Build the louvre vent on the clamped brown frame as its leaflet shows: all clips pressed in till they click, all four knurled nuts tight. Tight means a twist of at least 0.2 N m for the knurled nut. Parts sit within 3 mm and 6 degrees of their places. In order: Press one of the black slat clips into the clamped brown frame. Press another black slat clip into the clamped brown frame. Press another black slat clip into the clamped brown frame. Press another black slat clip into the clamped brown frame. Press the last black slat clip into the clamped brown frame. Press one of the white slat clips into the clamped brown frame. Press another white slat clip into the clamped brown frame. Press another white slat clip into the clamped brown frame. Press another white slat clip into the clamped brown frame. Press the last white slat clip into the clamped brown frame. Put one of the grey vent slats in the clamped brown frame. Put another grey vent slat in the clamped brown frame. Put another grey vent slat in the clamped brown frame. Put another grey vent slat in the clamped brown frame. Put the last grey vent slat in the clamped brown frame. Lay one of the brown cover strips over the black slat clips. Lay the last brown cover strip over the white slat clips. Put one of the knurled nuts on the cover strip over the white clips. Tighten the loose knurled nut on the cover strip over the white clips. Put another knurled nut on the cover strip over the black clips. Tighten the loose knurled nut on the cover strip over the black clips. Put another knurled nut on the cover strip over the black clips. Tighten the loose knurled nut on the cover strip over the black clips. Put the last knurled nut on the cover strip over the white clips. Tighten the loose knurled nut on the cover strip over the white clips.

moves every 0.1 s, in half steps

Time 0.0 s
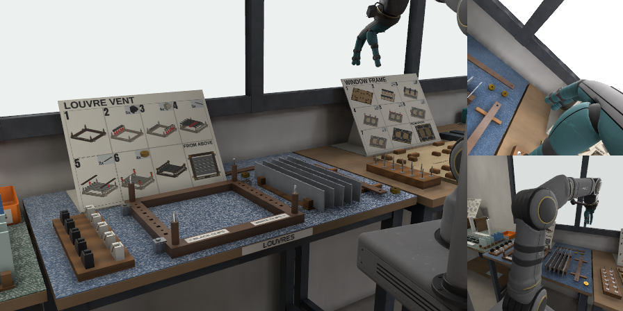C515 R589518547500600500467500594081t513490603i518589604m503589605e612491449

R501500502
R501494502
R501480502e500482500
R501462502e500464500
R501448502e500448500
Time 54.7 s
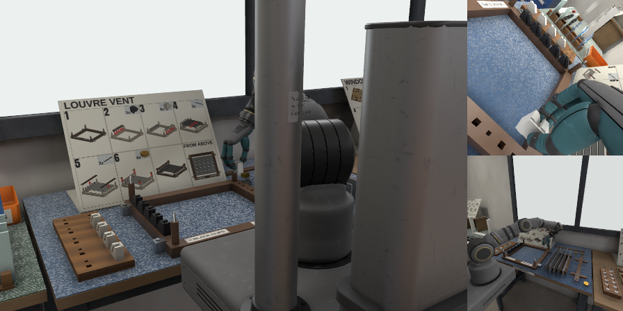C515 R503586537500600500414500448011t513526604i518550605m504550605e523525476

R526536516
R507526507
R501514502
Rt500511497
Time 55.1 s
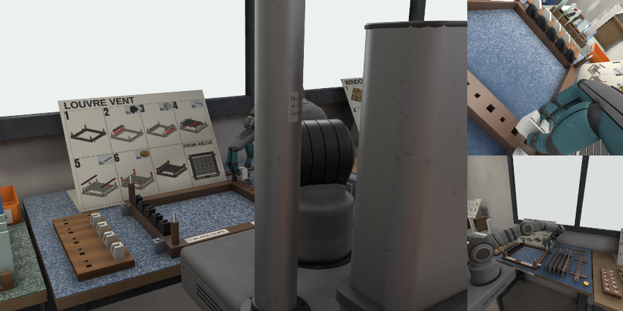C515 R505590539500600500414500448011t513526604i518550605m504550605e525530478

hold
hold
hold
hold
R499500498
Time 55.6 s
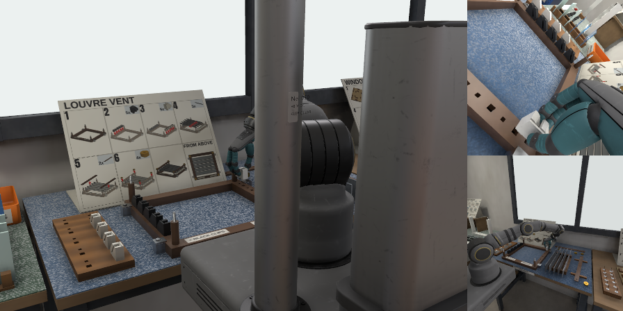C515 R505590539500600500414500448011t512526604i518550605m504550605e525530478

hold
hold
Rt501511497i499494498
hold
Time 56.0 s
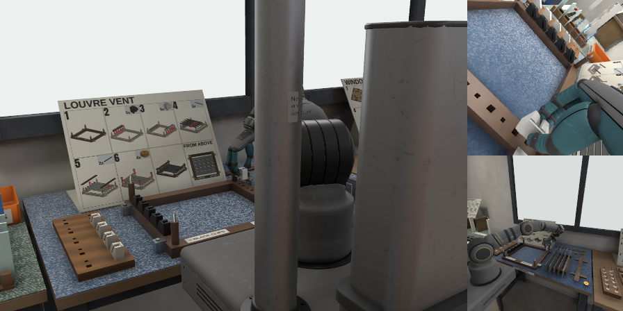C515 R505591539500600500414500448011t512526604i518550605m504550605e525530478

hold
R499504498
R501510497499502503500
R501516497
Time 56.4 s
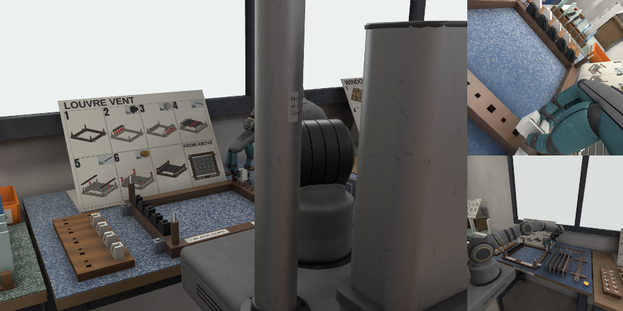C515 R504592538500600500414500449011t512526604i517550605m504550605e525530478

R502520499
R500522500
R500522500500502500500
R500520500
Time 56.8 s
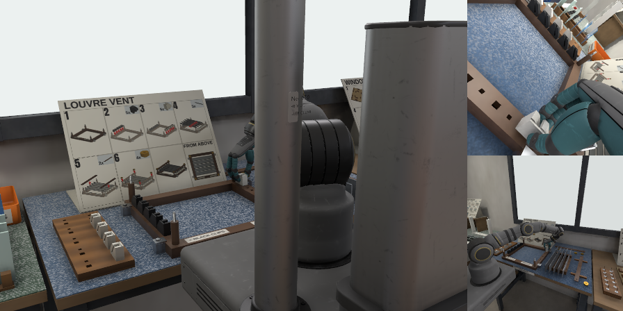C515 R505595538499600500414499449011t512526604i517550605m504550605e525531478

R500516500
R500504500
R500496500
R500494500
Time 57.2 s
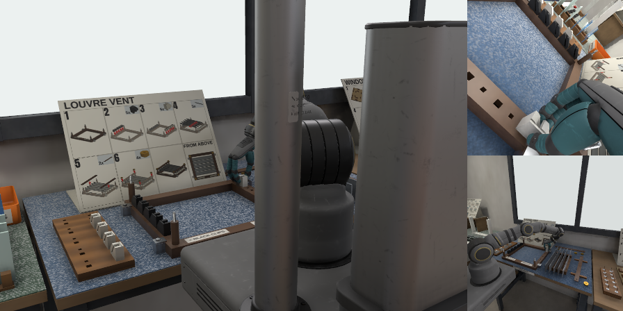C515 R505596538499600500414499450011t512526604i517550605m504550605e525531478

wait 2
R500498500
Rt501508498i500496499m500497499
Rt500503499i500499499m500499499
Rt500499500i500501500m500501500
Rt500499500i500501500m500501500
Rt500498500i500502500m500502500
Rt500498500i500502500m500503500
R500500500t500495500i500507500m500507500
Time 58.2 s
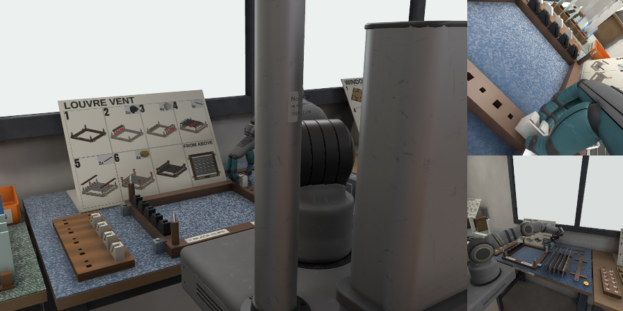C515 R505595538499600500414499450018t512522604i518553605m504553605e525531478

Ri500507500m500507500
Rt500498500
hold
R500498500t501500500
R500488500
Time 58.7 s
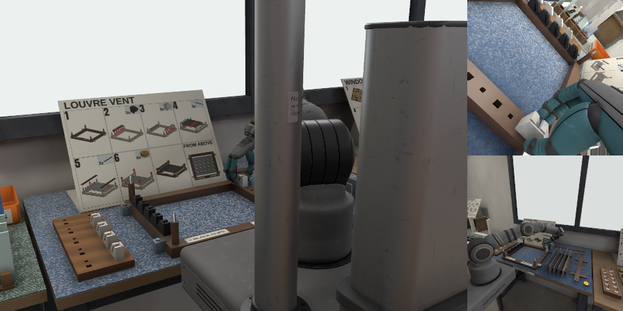C515 R505596538499600500414499450027t512519604i518559605m504559605e525531478

R499474498500498500500
R489452491
R474438479501498497500
R445448458501498497500e455420465
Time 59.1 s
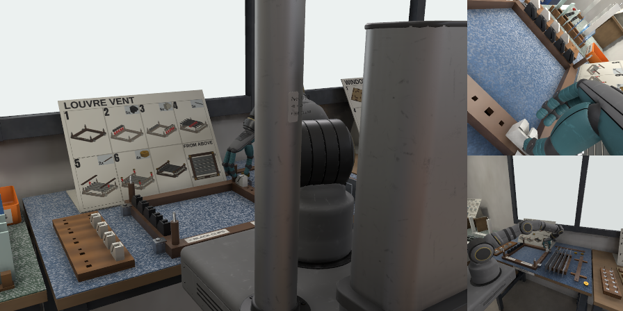C515 R503590537499600500414499449027t513519604i518559605m504559605e524526477

R419470437
R401488422
R395496416
R394498415
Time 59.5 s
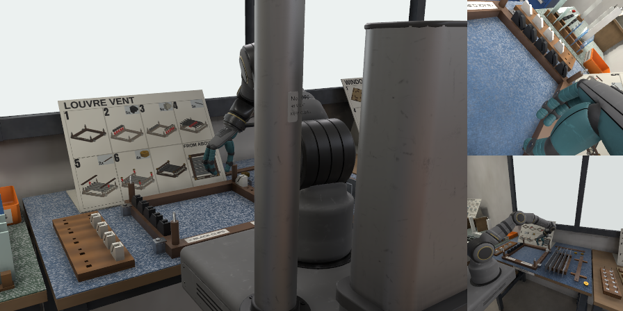C515 R491586528500600501414501449027t513519604i518559605m504559605e515512469

R392500416
R392500416
R392500416e459464450
R392500416e460470452
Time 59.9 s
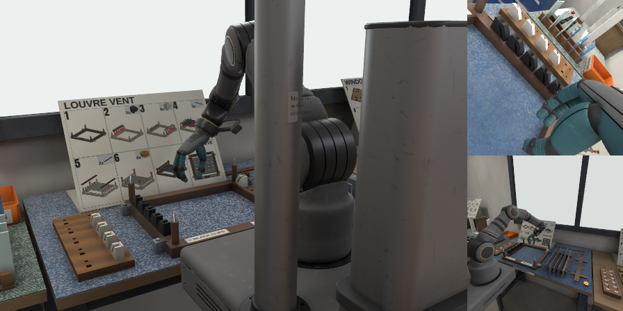C515 R471586512500600500414501449027t513519604i518559605m504559605e509504460

R392498416e463476455
R393500418e466480458
R393500418e468486459
R393500418
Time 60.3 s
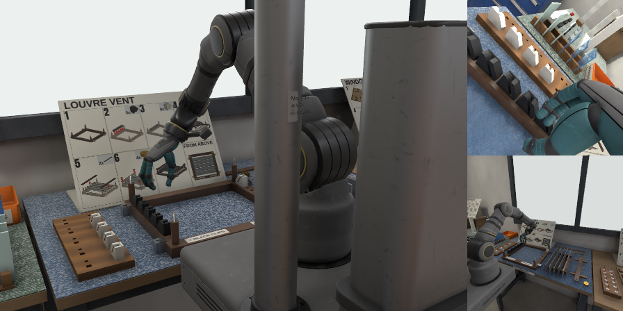C515 R453586499501600500414501449027t513519604i518559605m504559605e503501453

R392500416
R392498416
R393498418
R400500423
